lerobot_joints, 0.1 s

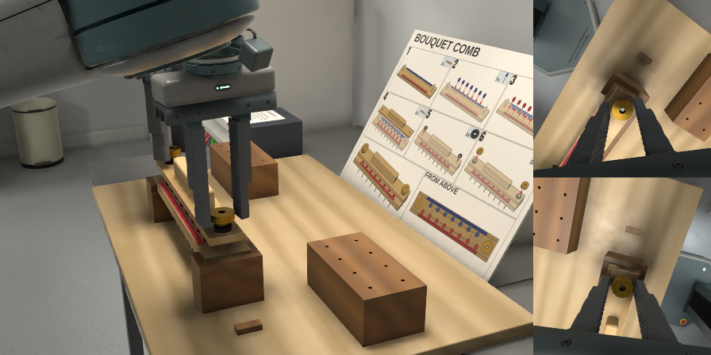R joints 116 49 -106 126 -74 83 -22, 478 -230 132, 0 0 -100, -100 -10 0, 37. L joints 128 16 -120 116 -62 61 33, 482 36 131, 0 0 -100, 76 65 0, 37. Torso joints 621. Camera 273 -921 441, 33 88 -35, 93 -37 -3
{"right_j1.pos": 116.2, "right_j2.pos": 48.9, "right_j3.pos": -106.4, "right_j4.pos": 125.9, "right_j5.pos": -74.3, "right_j6.pos": 83.3, "right_j7.pos": -21.9, "right_grip.pos": 29, "left_j1.pos": 127.7, "left_j2.pos": 16.4, "left_j3.pos": -120.0, "left_j4.pos": 116.3, "left_j5.pos": -61.6, "left_j6.pos": 61.2, "left_j7.pos": 33.5, "left_grip.pos": 29, "t1.pos": 621.5}

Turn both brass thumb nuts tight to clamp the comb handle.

{"right_j1.pos": 113.9, "right_j2.pos": 49.3, "right_j3.pos": -103.5, "right_j4.pos": 126.0, "right_j5.pos": -75.0, "right_j6.pos": 85.0, "right_j7.pos": -58.3, "right_grip.pos": 29, "left_j1.pos": 132.7, "left_j2.pos": 13.2, "left_j3.pos": -126.6, "left_j4.pos": 116.4, "left_j5.pos": -56.4, "left_j6.pos": 54.9, "left_j7.pos": 67.1, "left_grip.pos": 29, "t1.pos": 622.3}
